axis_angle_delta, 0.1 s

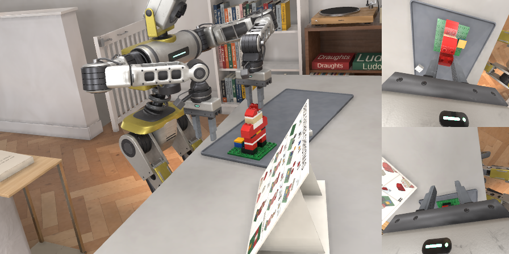R 409 -256 153, 1 0 -100, -100 -3 -1, 46. L 444 -18 174, 0 -1 -100, -100 -3 0, 30. Base. Camera 1234 -1235 717, -62 69 -38, 77 62 -13

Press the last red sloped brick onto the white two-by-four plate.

right position: 0.0 0.0 0.0
left position: 0.0 -0.1 -0.1; rotation: 0.00 -0.18 0.98 0.1; gripper: 0.0
